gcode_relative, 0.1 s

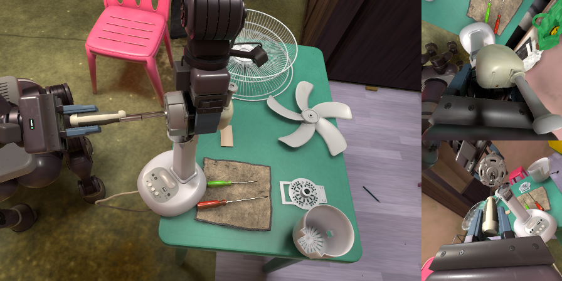R 459 335 1023, 21 98 -4, 85 -21 -49, 25. L 532 515 1053, 19 -12 -97, 96 -20 22, 74. Camera 788 368 1447, -42 30 -86, 43 90 10

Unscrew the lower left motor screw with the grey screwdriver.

T1 G91 G1 X-0.3 Y0.2 Z0.1 A1.2 B4.6 C-0.1 S0.0
T2 G91 G1 X0.0 Y0.0 Z0.0 A0.0 B0.0 C0.0 S65.0
